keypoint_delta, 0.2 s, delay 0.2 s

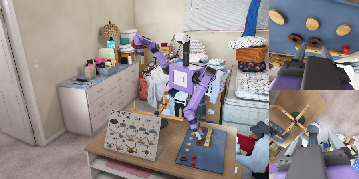R 19 432 1903, 0 100 0, -52 0 86, 94. L 455 932 1414, 41 89 -19, 42 0 91, 55. Base. Camera 1770, -2 34 94, 100 6 0

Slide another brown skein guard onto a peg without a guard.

R500500499 L500516500500500499500499500 B500500500
